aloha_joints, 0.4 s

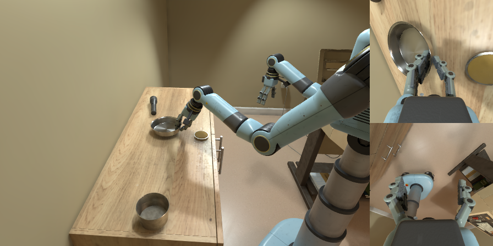R joints 30 0 87 0 -115 0, 516 -241 899, 0 0 -100, 0 -100 0, 104. L joints 31 3 77 -6 -79 -60, 640 302 884, 46 15 -88, -74 -48 -47, 8. Torso joints 504. Camera -70 900 1482, 64 -56 -52, -66 -75 1
[0.541, 0.057, 1.336, -0.100, -1.375, -1.049, 0.08, 0.519, 0.000, 1.514, 0.000, -2.013, 0.000, 1.00, 0.504]

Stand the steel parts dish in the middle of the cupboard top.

[0.537, 0.056, 1.330, -0.101, -1.366, -1.047, 0.31, 0.519, 0.000, 1.514, 0.000, -2.013, 0.000, 1.00, 0.505]
